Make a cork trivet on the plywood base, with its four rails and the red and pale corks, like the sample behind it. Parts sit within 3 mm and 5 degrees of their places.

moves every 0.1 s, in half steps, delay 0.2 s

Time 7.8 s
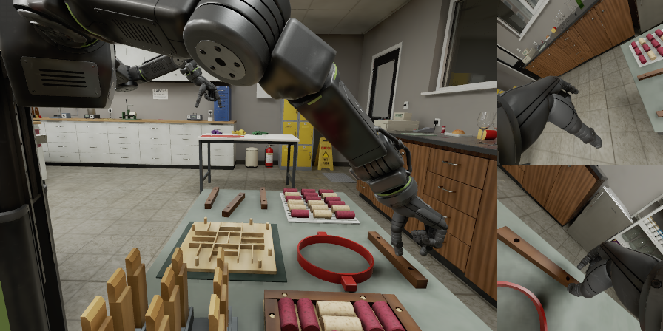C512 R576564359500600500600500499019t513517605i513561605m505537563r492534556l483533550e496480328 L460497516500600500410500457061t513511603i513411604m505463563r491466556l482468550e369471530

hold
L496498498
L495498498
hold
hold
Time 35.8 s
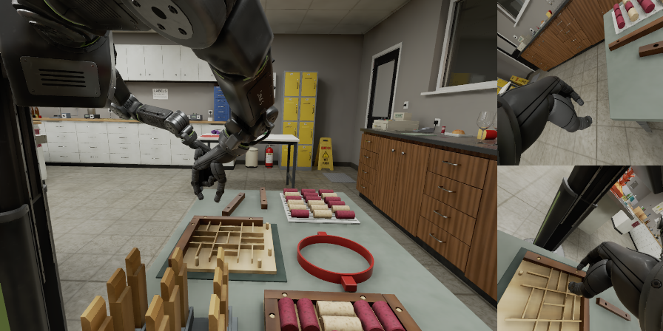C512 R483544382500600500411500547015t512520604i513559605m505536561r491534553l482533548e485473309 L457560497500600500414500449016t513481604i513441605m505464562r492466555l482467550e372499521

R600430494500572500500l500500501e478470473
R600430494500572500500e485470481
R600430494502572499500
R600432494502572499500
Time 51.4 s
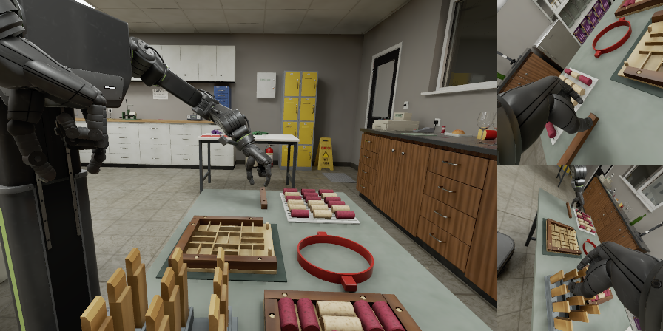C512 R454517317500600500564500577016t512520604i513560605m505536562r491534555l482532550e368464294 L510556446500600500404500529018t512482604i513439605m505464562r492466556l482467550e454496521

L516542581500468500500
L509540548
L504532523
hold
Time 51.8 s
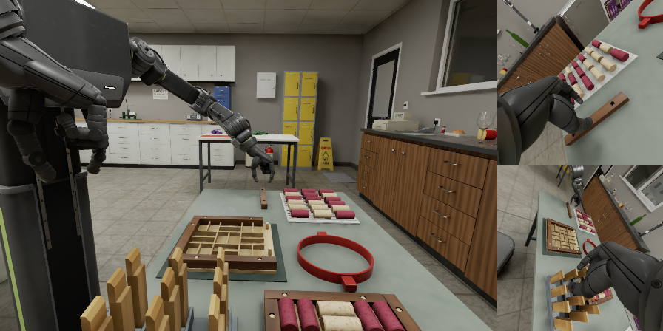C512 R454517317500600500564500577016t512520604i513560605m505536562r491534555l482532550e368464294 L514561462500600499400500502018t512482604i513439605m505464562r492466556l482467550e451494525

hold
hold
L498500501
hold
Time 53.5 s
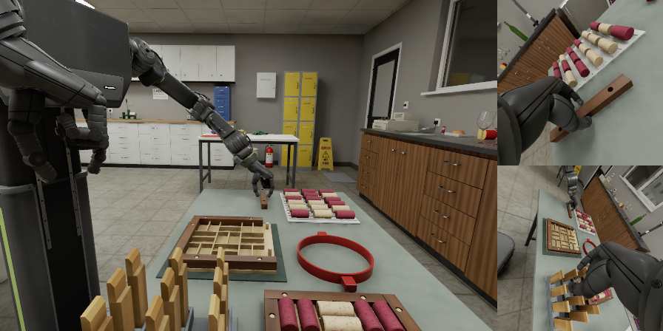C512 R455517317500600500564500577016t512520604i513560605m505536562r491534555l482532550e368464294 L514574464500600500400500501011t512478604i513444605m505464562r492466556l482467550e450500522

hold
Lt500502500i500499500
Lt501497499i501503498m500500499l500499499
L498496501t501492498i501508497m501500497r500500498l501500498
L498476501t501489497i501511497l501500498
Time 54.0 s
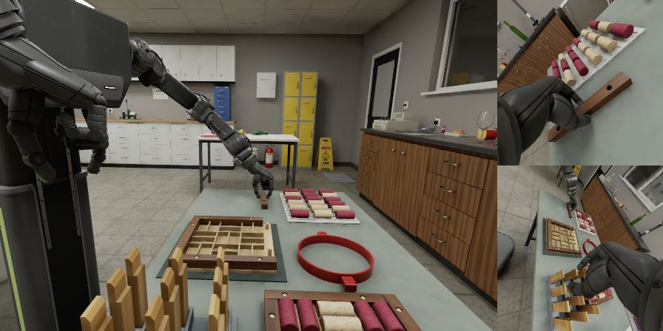C512 R454517317500600500564500577016t512520604i513560605m505536562r491534555l482532550e368464294 L514574464500600500400500501009t513477604i513446605m505464562r492466555l482468550e450501521

L498452497m500500497r500500497l501500498
L499422482m500500497l501500498
L499406462r499500498l500500498
L498414428m500500497r499500498l500500498
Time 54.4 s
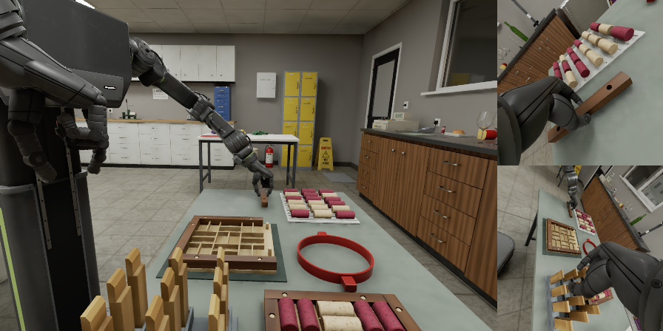C512 R455517317500600500564500577016t512520604i513560605m505536562r491534555l482532550e368464294 L514570463500600500400500501007t513475603i513448605m505464559r492466552l483467548e450498523

L497438398e542524444
L498464375t500490498m500500497r500500498l500500498
L497482364
L496492360500502500500
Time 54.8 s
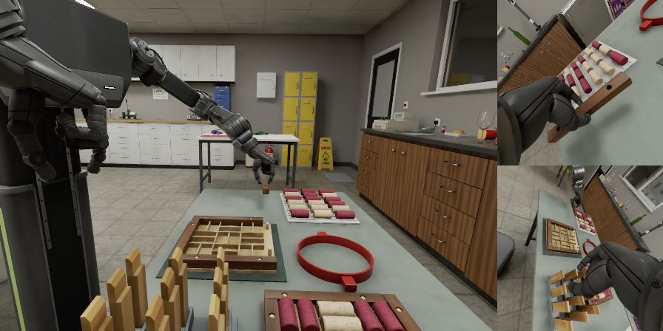C512 R454517317500600500564500577016t512520604i513560605m505536562r491534555l482532550e368464294 L514557451500600500400500501007t513475603i513448605m505464555r491466550l482467545e456500516

L495496361m500499499r500499499l500499499e543546381
L495498358500502500500e557514381
L495498358e570480380
L496496360e574460378
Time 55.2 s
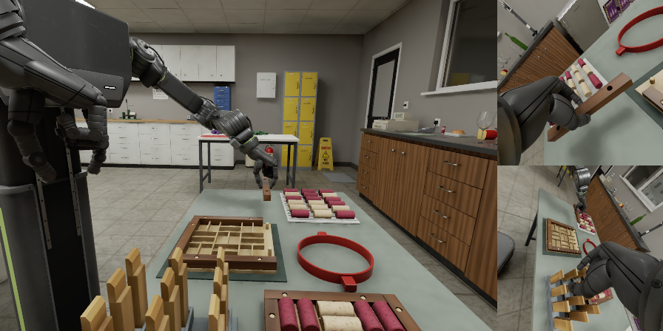C512 R455517317500600500564500577016t512520604i513560605m505536562r491534555l482532550e368464294 L514556428500600500400500502007t512475604i513448605m506463553r492466549l482467544e463508498

L497498361r500499499l500499499e562456373
L497504364500502500500e549458367
L495512369e534460366
L496528395e516476385
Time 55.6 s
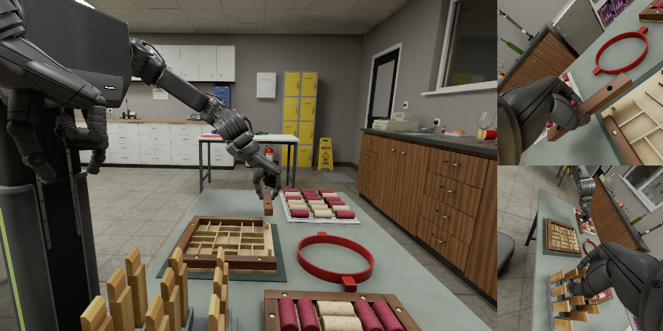C512 R455517317500600500564500577016t512520604i513560605m505536562r491534555l482532550e368464294 L513556405500600500400500502007t512475604i513448605m506463553r492465548l482466543e474502477

L499538425
L500538459
L498530485
hold
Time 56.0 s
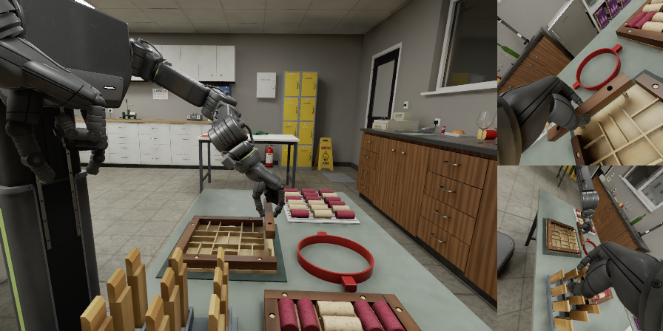C512 R454517317500600500564500577016t512520604i513560605m505536562r491534555l482532550e368464294 L513561388500600501400500503007t512475604i513448605m506463553r492465547l482465543e475499461

hold
L498502501
hold
hold
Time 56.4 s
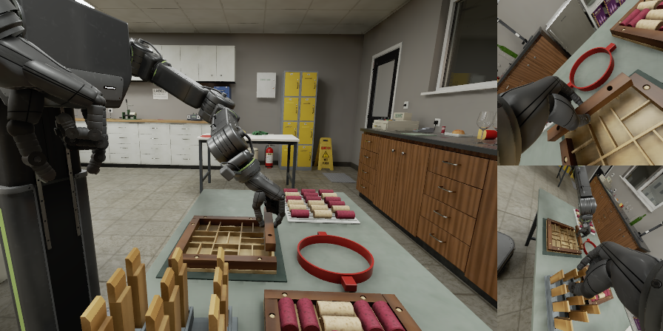C512 R454517317500600500564500577016t512520604i513560605m505536562r491534555l482532550e368464294 L513564387500600500400500503007t512475604i513448605m506463553r492465547l482465543e474501460

L499498503
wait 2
L498498505
hold
L500498504
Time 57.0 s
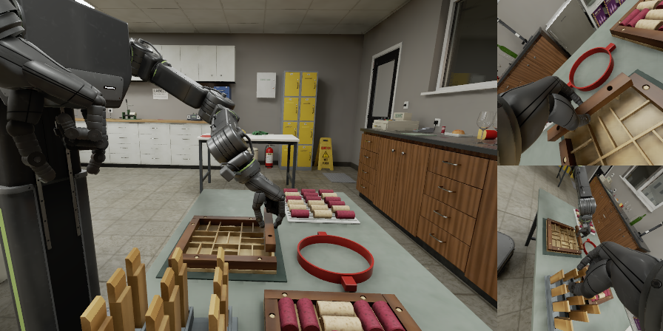C512 R454517317500600500564500577016t512520604i513560605m505536562r491534555l482532550e368464294 L513564386500600500400500503007t512475604i513448605m506463553r492465547l482465543e474501460

hold
hold
L499500503497498499500
L498504505
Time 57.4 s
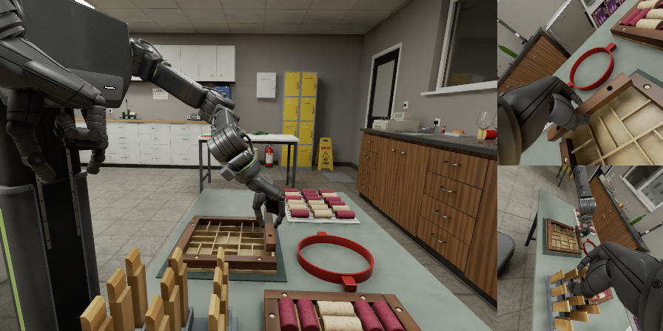C512 R454517317500600500564500577016t512520604i513560605m505536562r491534555l482532550e368464294 L513564387500600500400500503007t512475604i513448605m506463553r492465547l482465543e474501460

L498506505497498499500
L500506504
L499504503
hold
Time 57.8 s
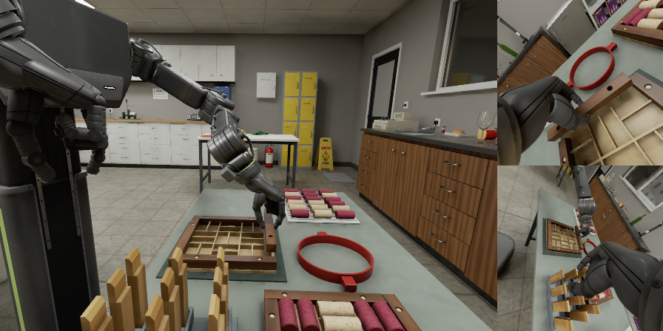C512 R454517317500600500564500577016t512520604i513560605m505536562r491534555l482532550e368464294 L513565387500600499400500502007t512475604i513448605m506463553r492465547l482465543e474501460

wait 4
L498498501
L497500499500498500500
hold
hold
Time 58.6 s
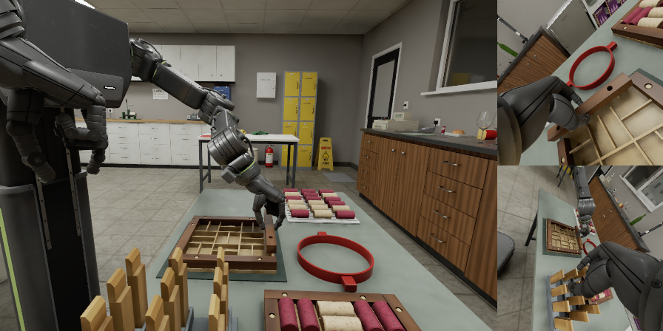C512 R454517317500600500564500577016t512520604i513560605m505536562r491534555l482532550e368464294 L513566387500600499400500502007t512475604i513448605m506463553r492465547l482465543e474501460

hold
L498500501
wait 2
L498500501
hold
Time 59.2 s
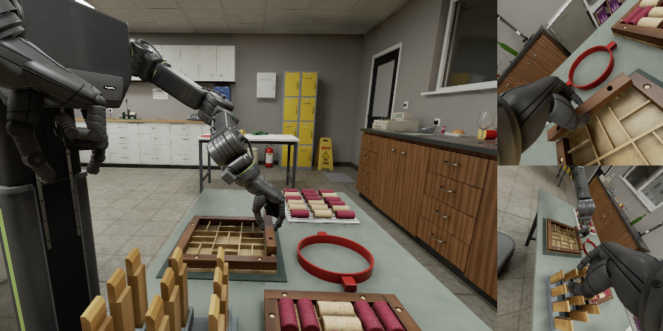C512 R454517317500600500564500577016t512520604i513560605m505536562r491534555l482532550e368464294 L513566386500600499400500501007t512475604i513448605m506463553r492465547l482465543e473502459

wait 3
L500500504502500499500
L500506504
L499512503
L498514504
L497512502
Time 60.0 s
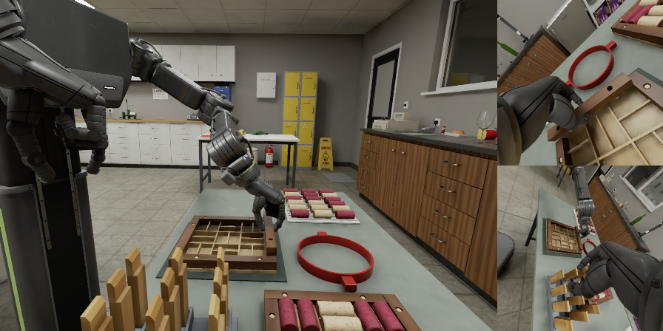C512 R454517317500600500564500577016t512520604i513560605m505536562r491534555l482532550e368464294 L513567387500600500400500501007t512475604i513448605m506463553r492465547l482465543e473502459

L499508503
L499504503
hold
hold
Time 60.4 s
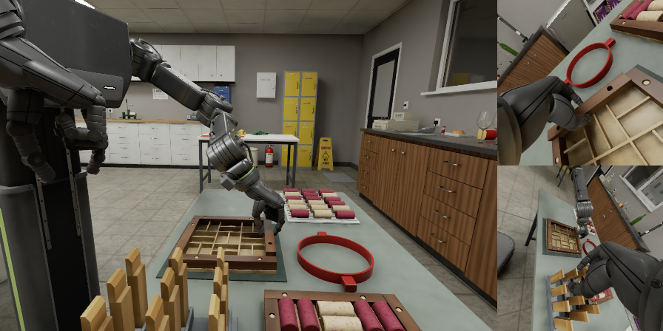C512 R454517317500600500564500577016t512520604i513560605m505536562r491534555l482532550e368464294 L513569386500600500400500501007t512475604i513448605m506463553r492465547l482465543e473503458

hold
L499504503498502501500
L499508503497502502500
L499510503
L498510504t501492498i501507498r500499500
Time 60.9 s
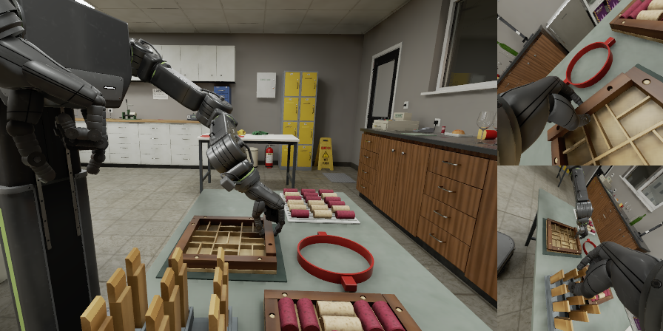C512 R454517317500600500564500577016t512520604i513560605m505536562r491534555l482532550e368464294 L513570387500600499400500501007t512475604i513448605m506463553r492465547l482465543e472503459

Lt500497499i500502499
Lt500501500i500499500r500501500
Lt500502500i500499500r500501500
Lt500502500i500499500
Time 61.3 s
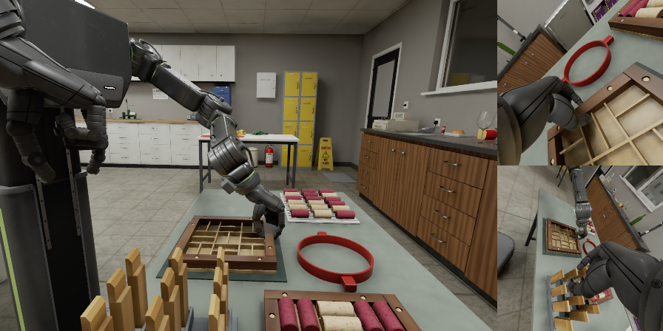C512 R454517317500600500564500577016t512520604i513560605m505536562r491534555l482532550e368464294 L513571387500600499400500502009t512476604i513446605m506463553r492464547l482465543e472504459

Lt500503500i500498500
Lt500503500i500497500
Lm500500501r500500501l500500501
Lt500502500i500498500m500501505r500502502l501502502
Li500498500m500501506r500501505l500501504
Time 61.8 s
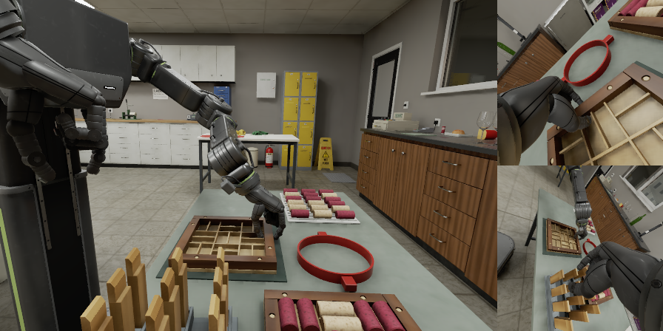C512 R454517317500600500564500577016t512520604i513560605m505536562r491534555l482532550e368464294 L513571387500600499400500502014t512479604i513443605m505463553r492465548l482465543e472504459

L499494503m500501506l500501503
L499478503m500500504r500500503
L501456506t501504500i500496500r500500502l500500503
L509432520t501509500i500491500m500500502r500500502e523468528
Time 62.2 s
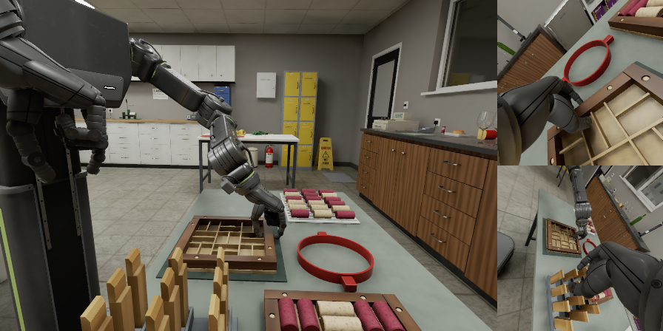C512 R454517317500600500564500577016t512520604i513560605m505536562r491534555l482532550e368464294 L513570387500600499400500502016t512481604i513441605m506464561r492466553l482467547e472504459

L521416541t500513500i500487500m500500501r500500502l501500503e529458548
L538426571r500500502e526458570
L550448596e519464583
L558472610502502499500e510472591
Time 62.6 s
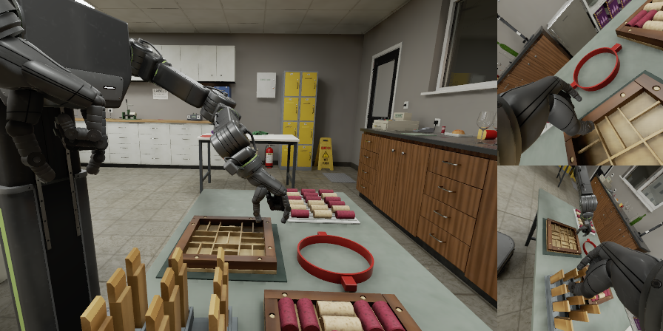C512 R454517317500600500564499577016t512520604i513560605m505536562r491534555l482532550e368464294 L517558394500600498400500502034t512493604i513428605m506464562r492467555l482467550e476498466

L561486617e503476590
L562494619e498478586
L563498620502502499500e494478579
L562504619e490480572
